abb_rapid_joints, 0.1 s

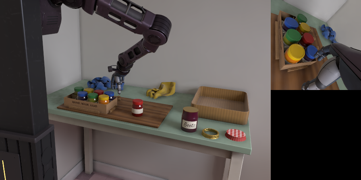R joints 33 66 -78 110 35 -26 25, 383 -205 933, 1 1 -100, 78 63 1, 65, tips 13 0 104, 20 78 105, 5 78 105, -9 34 54, -18 33 49. Torso joints 862. Base. Camera -751 -594 1315, 92 24 -30, 26 -97 3
MoveAbsJ [32.9,66.1,-77.5,109.7,35.3,-25.5,25.4], vmax, fine, tool0;
g_MoveTo 64.8;
Set_thumb [12.9,0.4,104.5];
Set_index [19.8,77.7,105.4];
Set_middle [5.3,77.9,105.1];
Set_ring [-8.6,34.2,53.9];
Set_little [-17.9,32.8,49.1];
Set_torso [861.9];
Set_base [0.0,0.0,0.0];

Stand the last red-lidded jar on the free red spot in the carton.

MoveAbsJ [39.8,70.5,-87.2,102.3,51.1,-14.3,10.9], vmax, fine, tool0;
g_MoveTo 64.5;
Set_thumb [13.0,0.0,104.5];
Set_index [19.7,77.4,105.4];
Set_middle [5.3,77.7,105.1];
Set_ring [-8.6,34.0,55.5];
Set_little [-17.6,33.4,49.0];
Set_base [-0.2,-0.1,0.0];
